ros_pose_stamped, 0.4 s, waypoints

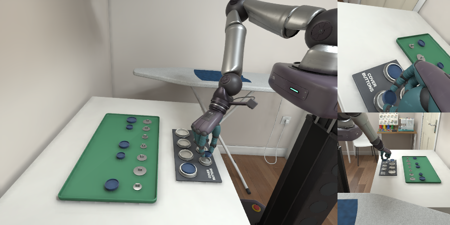R 345 62 50, -10 12 -99, 79 61 0, 14, tips 15 26 124, 15 65 126, 7 45 62, -10 43 56, -22 42 51. Camera 492 576 433, -2 -90 -44, -100 -2 8
pose: {position: {x: 0.3449, y: 0.0622, z: 0.0501}, orientation: {x: -0.439, y: -0.895, z: -0.034, w: 0.072}}
gripper: {position: 0.0138}
thumb: {thumb_x: 0.0145, thumb_y: 0.0260, thumb_z: 0.1244}
index: {index_x: 0.0149, index_y: 0.0648, index_z: 0.1257}
middle: {middle_x: 0.0067, middle_y: 0.0449, middle_z: 0.0623}
ring: {ring_x: -0.0099, ring_y: 0.0426, ring_z: 0.0558}
little: {little_x: -0.0218, little_y: 0.0418, little_z: 0.0505}

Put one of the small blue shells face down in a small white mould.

pose: {position: {x: 0.3457, y: 0.0609, z: 0.0321}, orientation: {x: -0.439, y: -0.895, z: -0.034, w: 0.071}}
gripper: {position: 0.0000}
thumb: {thumb_x: 0.0159, thumb_y: 0.0348, thumb_z: 0.1230}
index: {index_x: 0.0161, index_y: 0.0563, index_z: 0.1229}
ring: {ring_x: -0.0104, ring_y: 0.0422, ring_z: 0.0565}
little: {little_x: -0.0214, little_y: 0.0419, little_z: 0.0504}
